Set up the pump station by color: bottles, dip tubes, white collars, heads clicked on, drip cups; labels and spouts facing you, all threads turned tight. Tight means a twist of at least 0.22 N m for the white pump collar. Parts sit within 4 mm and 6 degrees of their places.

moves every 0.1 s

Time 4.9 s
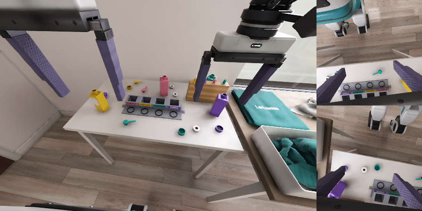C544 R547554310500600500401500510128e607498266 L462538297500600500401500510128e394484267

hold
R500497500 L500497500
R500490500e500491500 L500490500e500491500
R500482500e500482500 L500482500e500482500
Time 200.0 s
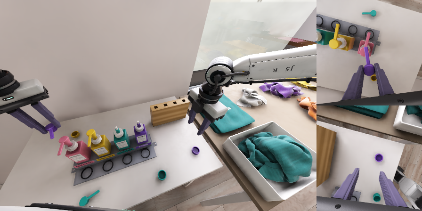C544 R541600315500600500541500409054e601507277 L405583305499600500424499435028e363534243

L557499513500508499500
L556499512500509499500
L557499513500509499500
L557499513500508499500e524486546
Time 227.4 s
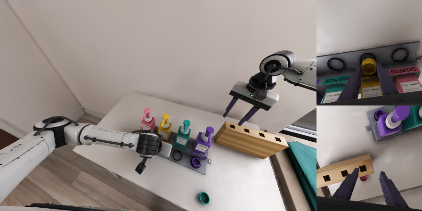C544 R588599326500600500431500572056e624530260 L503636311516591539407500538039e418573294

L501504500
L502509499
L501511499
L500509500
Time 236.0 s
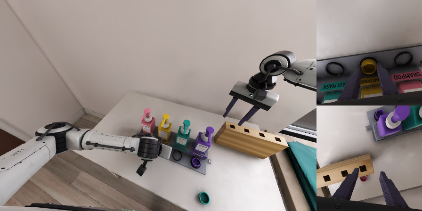C544 R588599326500600500431500572056e624530260 L504641311516590540407500538049e418578292

hold
hold
L500500500
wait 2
L499491500499500500500
L496481498498500501500
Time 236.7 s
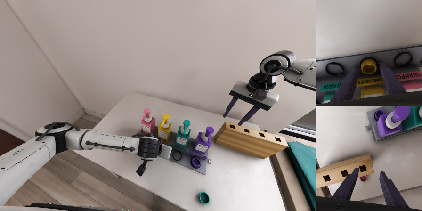C544 R588599326500600500431500572056e624530260 L503640311516591539407500538056e418577292

L485475492494500503500e491484507
L472472484489500505500
L463472479486500506500
L459474477484500506500
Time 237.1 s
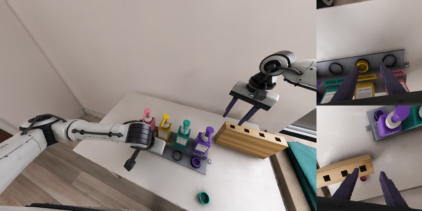C544 R587599326500600500431500572056e624530260 L492628305510596526407500538056e411570294

L458476477483500507500
L461477478484500507500
L471482482487500505500
L481488489492500504500
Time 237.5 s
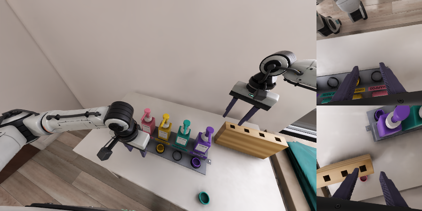C544 R588599326500600500431500572056e624530260 L476618296502600504407501538056e401563292

L490495494496500503500
hold
L500500500
hold
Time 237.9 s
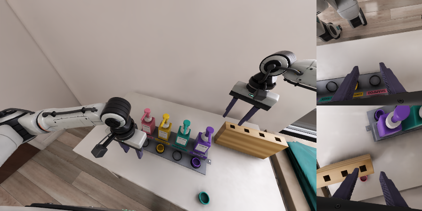C544 R588599326500600500431500572056e624530260 L474617294500600500408500538056e400562292

B500500501
B500500511
B500500528
R499500501 L499500500 B500500542
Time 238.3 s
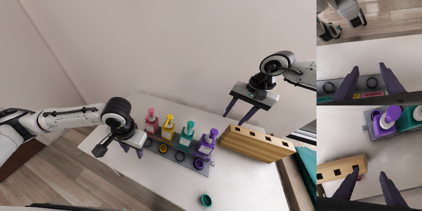C544 R587599326500600500431500572056e625530258 L474617294499600500408499538056e401562293

L498500500 B500500544
R499500500 B500500534
B500500516
R502500499 L502500500
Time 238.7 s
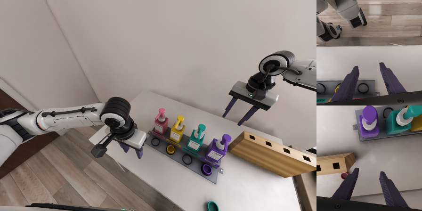C544 R587599326500600500431500572056e624530260 L474617294500600500407500538056e400562291

hold
hold
hold
L500489500e499490504
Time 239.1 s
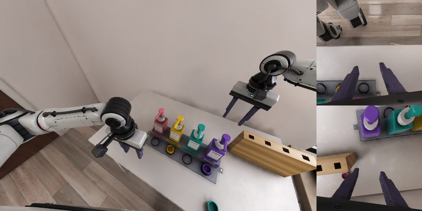C544 R588599326500600500431500572056e624530260 L474616294500600500408500538056e400562292

L500476500e500475509
L500461500e500462512
L500451499e502454512
L500447499e500452508
